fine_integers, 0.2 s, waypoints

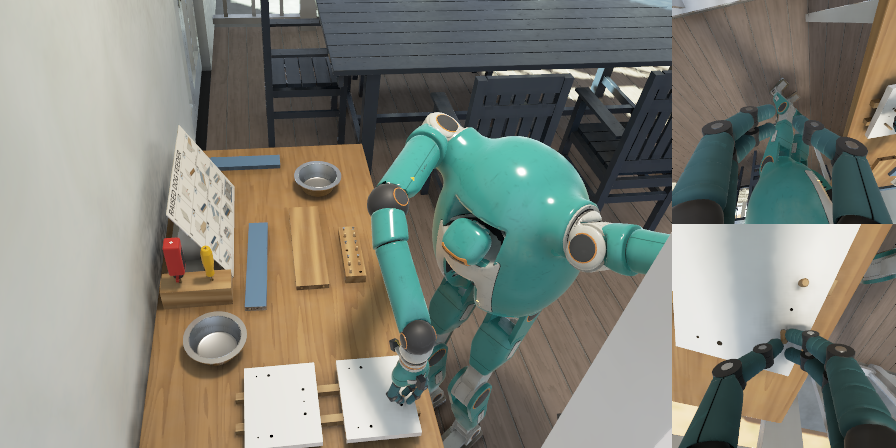R 447 141 78, 1 0 -100, -99 16 -1, 1, tips 0 -9 146, 12 10 147, -12 8 146. L 264 445 189, -10 -25 -96, 73 -68 10, 18, tips 0 18 145, 12 -17 147, -12 -17 146. Base. Camera 1038 570 1283, -47 -56 -68, -79 61 4
44735,14076,7759,-20387,23848,-51,64,0,-913,14581,1152,970,14743,-1151,752,14625,26409,44450,18886,27034,11490,-2830,1806,0,1806,14522,1151,-1745,14684,-1152,-1675,14649,0,0,0

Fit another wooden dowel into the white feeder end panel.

44708,14172,7344,-20418,23789,-42,0,0,-840,14554,1152,854,14684,-1151,749,14621,26384,44505,18875,27036,11489,-2830,1823,0,1816,14520,1151,-1843,14674,-1151,-1685,14644,-21,-20,-3
